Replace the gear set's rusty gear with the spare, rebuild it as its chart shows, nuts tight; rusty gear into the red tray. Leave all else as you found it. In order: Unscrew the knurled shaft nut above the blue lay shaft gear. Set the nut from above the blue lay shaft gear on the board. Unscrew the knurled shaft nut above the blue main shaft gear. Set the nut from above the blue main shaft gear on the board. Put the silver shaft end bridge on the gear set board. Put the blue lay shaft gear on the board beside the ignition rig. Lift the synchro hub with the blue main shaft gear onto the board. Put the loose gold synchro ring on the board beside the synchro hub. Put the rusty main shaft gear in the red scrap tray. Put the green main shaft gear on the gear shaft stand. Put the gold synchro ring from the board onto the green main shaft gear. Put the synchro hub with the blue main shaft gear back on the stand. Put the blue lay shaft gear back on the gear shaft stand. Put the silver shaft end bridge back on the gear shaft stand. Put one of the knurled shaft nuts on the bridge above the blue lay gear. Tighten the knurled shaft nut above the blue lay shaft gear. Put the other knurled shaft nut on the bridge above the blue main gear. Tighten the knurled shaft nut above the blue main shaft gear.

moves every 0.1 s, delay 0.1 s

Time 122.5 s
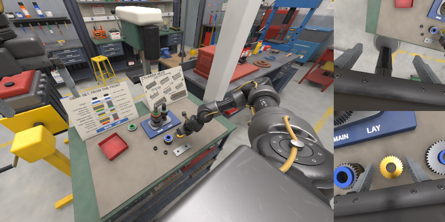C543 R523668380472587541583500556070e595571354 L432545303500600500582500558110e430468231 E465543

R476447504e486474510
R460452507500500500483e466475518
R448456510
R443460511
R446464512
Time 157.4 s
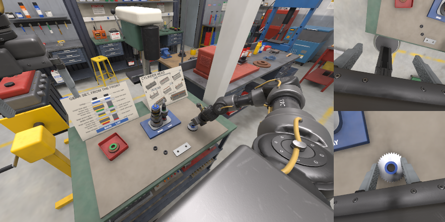C543 R548667397472586542583500556048e609565345 L432545303500600500582500558110e430468231 E465543

R500516499
R500509500500500500460
R500504500500500500460
R500501499500500500460
R500500499500500500461
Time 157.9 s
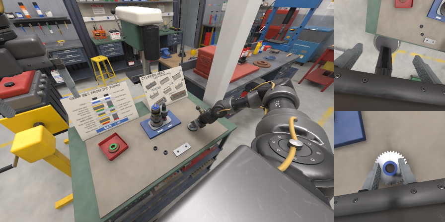C543 R548673397472587542583500556033e607568347 L432545303500600500582500558110e430468231 E465543

hold
hold
R500498500
R500488500
R499475500
R495456501
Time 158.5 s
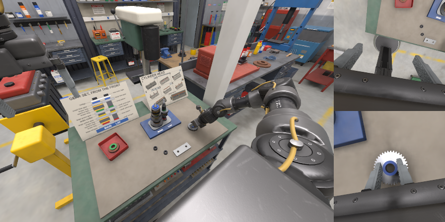C543 R548671397472587541583500556032e608567346 L432545303500600500582500558110e430468230 E465543

R489442502
R478434505e503477500
R468435507
R461436510
R459437511
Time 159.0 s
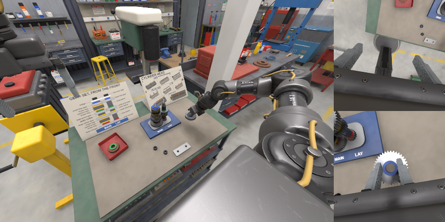C543 R539642399472587541583500556032e610558345 L432545303500600500582500558110e430468231 E465543

R459438511
R457439510
R452451511e459476522
R445466513e449479524
R441486514e443485523
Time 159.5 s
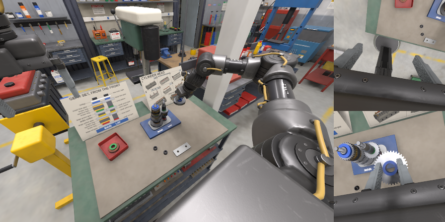C543 R517616405472587541583500556032e595548355 L432546303500600500582500558110e430468231 E465543

R442498514
R455504511
R471503507
R488500502
hold
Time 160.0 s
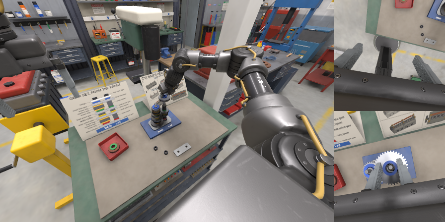C543 R495615410472587541583500556032e573544362 L432546303500600500582500558110e431467230 E465543

hold
R500498499
hold
R499503500
R500511499
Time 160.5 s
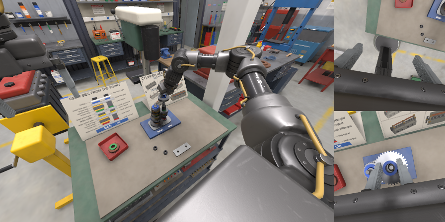C543 R494615410472587541583500556032e571544363 L432545303500600500582500558110e431468231 E465543

R501517499
R501519499
R501517499
R500516499
R499515499
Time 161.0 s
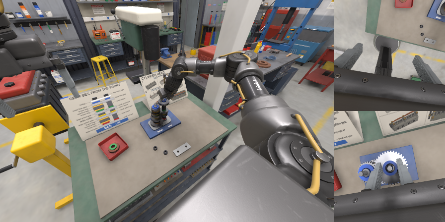C543 R494624410472587541583500556032e570548363 L432545303500600500582500558110e430468231 E465543

R500514499
R500510499
R500504499
hold
hold
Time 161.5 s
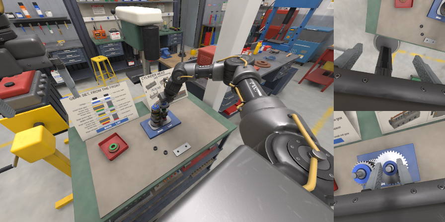C543 R494630410472586542583500556032e570552364 L432545303500600500582500558110e430468231 E465543

hold
R500501499500500500510
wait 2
R500500500
R500499499
R504495494
R509490487
